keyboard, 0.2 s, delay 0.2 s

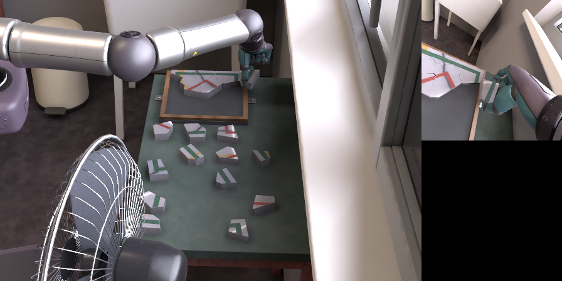R 109 982 1590, 1 100 1, 27 -1 96, 38, tips 15 10 124, 15 82 126, 7 45 63, -10 42 56, -22 41 51. Base. Camera 1052, 1 60 80, 100 -1 0

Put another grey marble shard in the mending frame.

> a6 f2 s5 q3 x15
